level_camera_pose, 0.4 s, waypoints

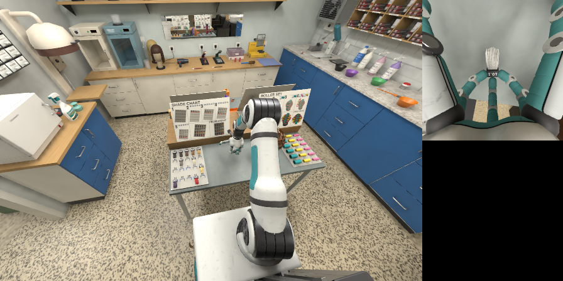R 177 838 647, 1 100 0, 90 0 -44, 91, tips 0 -119 127, 111 -36 129, 12 13 144, -14 20 147, -16 -7 143. Base. Head -11 48. Camera 906, 0 75 67, 100 0 0
R544710412501600500590500456091t500500500i500500500m500500500r500500500l500500500 B500500500 E500500

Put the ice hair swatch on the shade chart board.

R534709410500600499600500502077i501500499m490491492l511508492
